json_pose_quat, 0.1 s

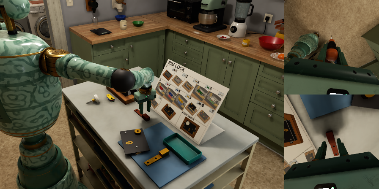R 306 -533 53, 0 0 -100, -84 55 0, 34. L 402 515 274, 0 -1 -100, 100 8 0, 28. Base. Camera -669 -955 797, 78 35 -52, 41 -91 0
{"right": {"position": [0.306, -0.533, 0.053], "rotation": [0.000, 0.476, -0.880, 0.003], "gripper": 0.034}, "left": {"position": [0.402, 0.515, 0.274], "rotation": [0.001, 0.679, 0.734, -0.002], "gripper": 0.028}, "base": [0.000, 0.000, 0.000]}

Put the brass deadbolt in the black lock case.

{"right": {"position": [0.297, -0.541, 0.067], "rotation": [0.001, 0.381, -0.924, 0.002], "gripper": 0.037}, "left": {"gripper": 0.000}}
